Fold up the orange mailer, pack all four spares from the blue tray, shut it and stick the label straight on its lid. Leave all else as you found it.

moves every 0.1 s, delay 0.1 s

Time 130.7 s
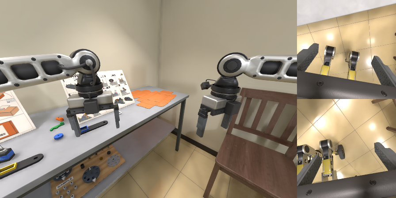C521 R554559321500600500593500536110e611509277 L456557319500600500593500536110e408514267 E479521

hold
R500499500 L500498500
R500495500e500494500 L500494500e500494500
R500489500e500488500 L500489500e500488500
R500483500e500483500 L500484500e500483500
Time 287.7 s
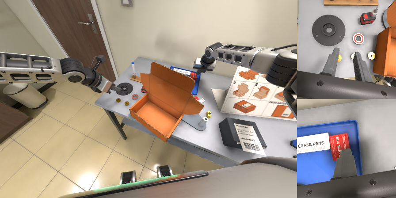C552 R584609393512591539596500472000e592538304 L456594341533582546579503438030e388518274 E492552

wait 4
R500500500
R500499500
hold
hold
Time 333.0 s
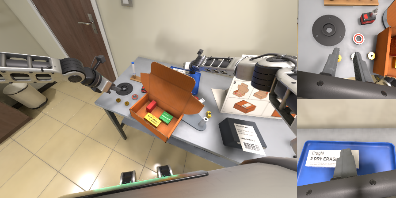C552 R571612409509567574599500487000e586544306 L456594341533582546579503438030e388517274 E492552

R499514500
R499509500
R498504496498499500500
R496504491495498500500
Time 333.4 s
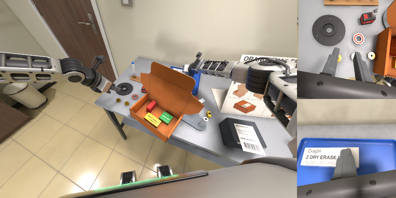C552 R571616409509567574599500487000e584547307 L456594341533582546579503438030e388517274 E492552

R495504488493498500500e505490499
R495504488493498501500
R495504488493497501500
R495504488494497500500
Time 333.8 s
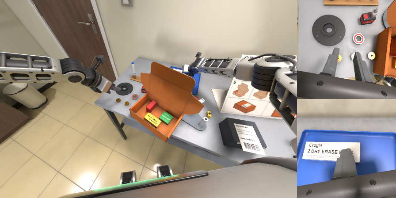C552 R569616405506573568600500491000e586544307 L456594341533582546579503438030e388517274 E492552

R496504491496498500500
hold
hold
hold
R500500498
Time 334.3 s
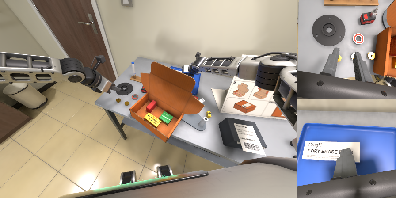C552 R567616402505575566600500493000e588542306 L456594341533582546579503438030e388517274 E492552

R500496500
R501496511504502500500
R501499520509504499500
R500504514507503499500
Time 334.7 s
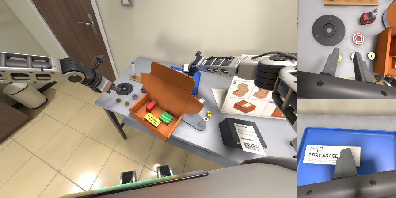C552 R568615405506573568600500491000e587542306 L456594341533582546579503438030e388517274 E492552

R500505505
R501504500
hold
R500504493497503501500
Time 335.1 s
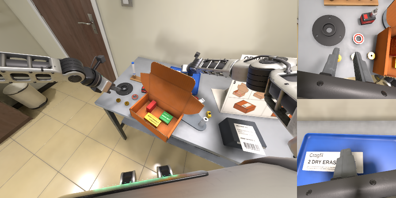C552 R568616408508569572599500489000e584545307 L456594341533582546579503438030e388517274 E492552

R501504486493506501500
R501504480490508501500
R502504476489509502500e506489500
R502504474488510503500e507490498
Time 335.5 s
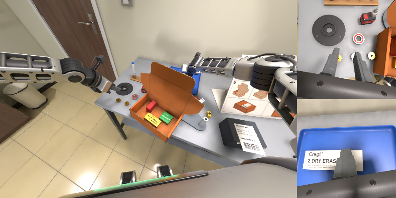C552 R568616402513576564598500480000e585544307 L456594341533582546579503438030e388517274 E492552

R503504473487510503500e506494499
R503504473487511504500e506495498
R502504473488511504500
R502504472488511504500
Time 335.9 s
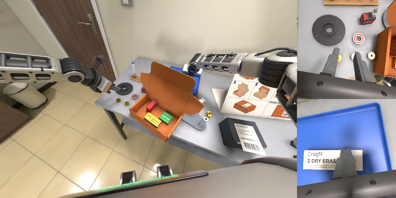C552 R569616391517586548594501466000e588540306 L456594341533582546579503438030e388517274 E492552

R503505472488511505500
R503505472488511506500
R502502474488509505500
R501491483492505503500
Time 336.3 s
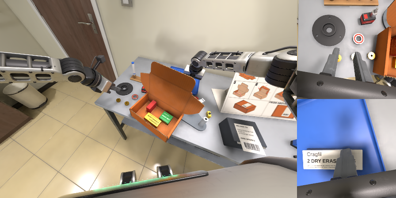C552 R570617381517593532587501451000e592539304 L456594341533582546579503438030e388517274 E492552

R500479493497499501510
R499479499500491501509
R498489500501485500514e509492494
R498496502501483500500e507495495
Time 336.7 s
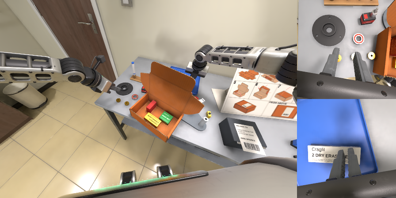C552 R570610378513595529590501457008e595536302 L456594341533582546579503438030e388517274 E492552

R497498502501482500513e507496494
R497498501501482500500
R497497501502482500506
R497498500502482501500
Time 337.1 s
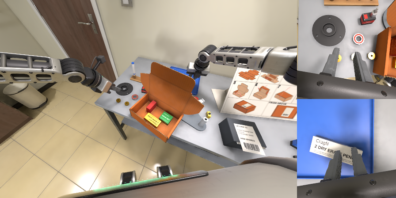C552 R568610378505594533598501482027e598534300 L456594341533582546579503438030e388517274 E492552

R497498500501482501507
R497498501501482500500
R497498501502482500506
R497498500502482500500
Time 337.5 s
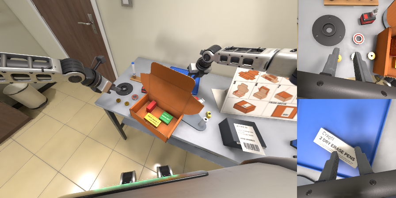C552 R567609379495593535600502509040e601535298 L456594341533582546579503438030e388517274 E492552

R497498500501482500507
R497498500501482501500
R497498500501482501506
R498499500502482500500
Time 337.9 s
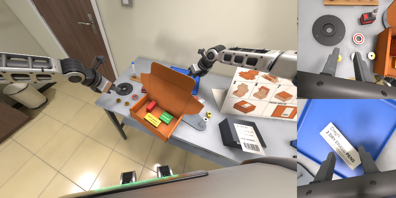C552 R566608378485593534594502535053e602536297 L456594341533582546579503438030e388517274 E492552

R497498500502482500507
R497498499501482500500
R497498499501482500506
R497498499502482500500e499500502
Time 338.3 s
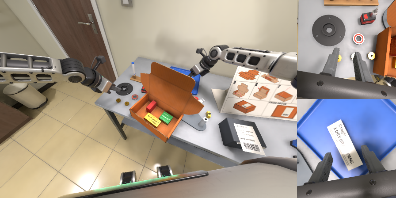C552 R565607378476592531581501559066e603537296 L456594341533582546579503438030e388517274 E492552

R497498500502483500500
R498498500501489500500
hold
hold
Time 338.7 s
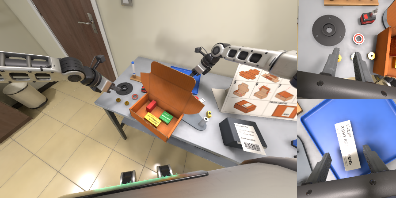C552 R564605378470591528568500573066e602537297 L456593341533582546579503438030e388517274 E492552

hold
hold
R501500500
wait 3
R500513502500499500500
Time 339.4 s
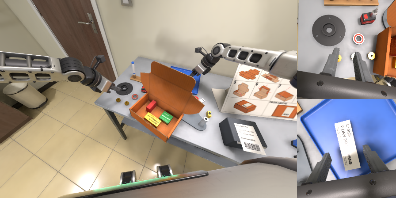C552 R564605378470591528568500573066e602537297 L456593341533582546579503438030e388517274 E492552

R499526504500498500500
R497530504500498500500
R496525504
R495520504500499500500
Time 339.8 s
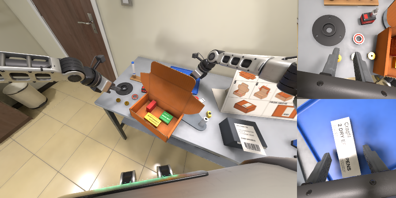C552 R563615379470591527566500575066e599541298 L456593341533582546579503438030e388517274 E492552

R495516505
R496509503
R499503501
R501500500
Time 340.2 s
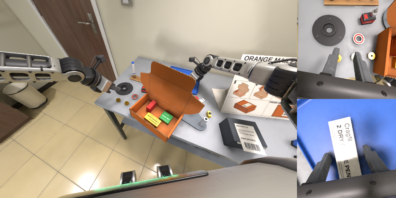C552 R561621381469591526566500575066e595545301 L456593341533582546579503438030e388517274 E492552

R501500500500500500460
R500500500500500500460
R500500500500500500460
R500500500500500500490
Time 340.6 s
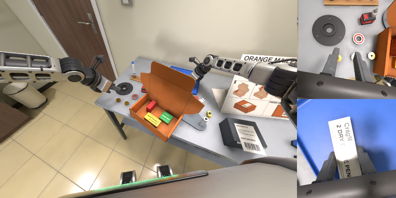C552 R562621381469591527566500575041e595546301 L456593341533582546579503438030e388517274 E492552

R500499500500500500490
R501491499500500500490
R502481499
R502476499e508485497
R501478498
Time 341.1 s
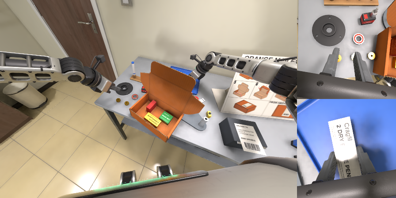C552 R562616381469591527566500575040e597544300 L456593341533582546579503438030e388517274 E492552

R501487499
R500496499
R500500500
hold
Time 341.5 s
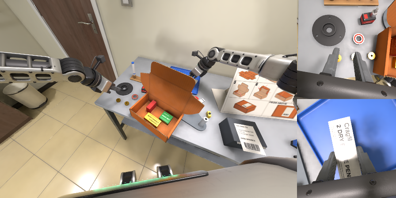C552 R562611380469591527566500575040e599540299 L456594341533582546579503438030e388517274 E492552

R500496500
R502477496
R504458490500500498500
R503452478501500495500
R500458466500500492500
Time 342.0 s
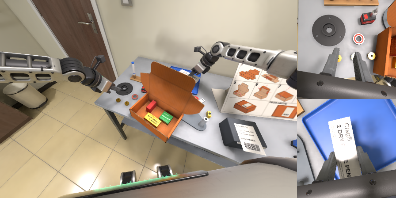C552 R563602378470592527566499575040e602536297 L456594341533582546579503438030e388517274 E492552

R500463459500500490500e522477477 Le500499500
R500466457499499489500
R501468455498499489500
R503469453498500489500
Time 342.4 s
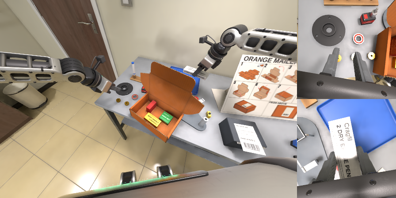C552 R563585362483595528565489575040e612527287 L456594341533582546579503438030e388517274 E492552

R504470452497500489500
R503471452495500489500
R502472451494500489500
R501473449493500489500
